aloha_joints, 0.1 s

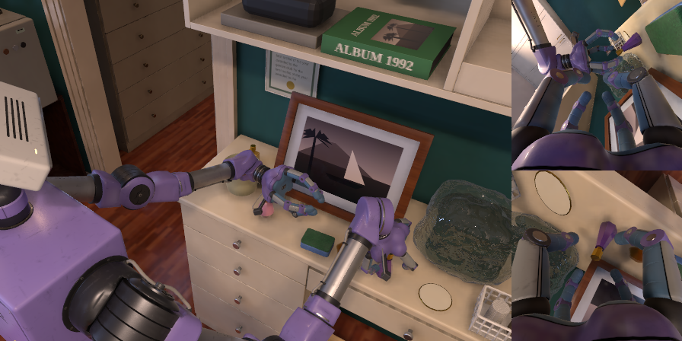R joints 29 24 89 52 -108 -42, 728 -461 966, 48 -13 -87, 26 97 0, 94, tips 0 -57 179, 57 0 179, 0 57 179, -57 0 178. L joints 57 -16 20 111 -94 -67, 709 -217 1033, -6 -100 -1, -12 2 -99, 40, tips 0 30 179, 29 0 179, 0 -29 179, -29 0 179. Camera -156 -621 1937, 63 45 -64, 59 -81 1
[0.990, -0.280, 0.357, 1.937, -1.638, -1.161, 0.20, 0.000, 0.030, 0.179, 0.029, 0.000, 0.179, 0.000, -0.029, 0.179, -0.029, 0.000, 0.179, 0.512, 0.420, 1.550, 0.900, -1.893, -0.738, 0.48, 0.000, -0.057, 0.179, 0.057, 0.000, 0.179, 0.000, 0.057, 0.179, -0.057, 0.000, 0.178]

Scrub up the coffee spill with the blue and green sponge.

[0.989, -0.280, 0.359, 1.937, -1.638, -1.160, 0.20, 0.000, 0.030, 0.179, 0.030, 0.000, 0.179, 0.000, -0.030, 0.179, -0.030, 0.000, 0.179, 0.514, 0.411, 1.517, 0.865, -1.844, -0.770, 0.48, 0.000, -0.057, 0.179, 0.058, 0.000, 0.179, 0.000, 0.057, 0.179, -0.057, 0.000, 0.179]
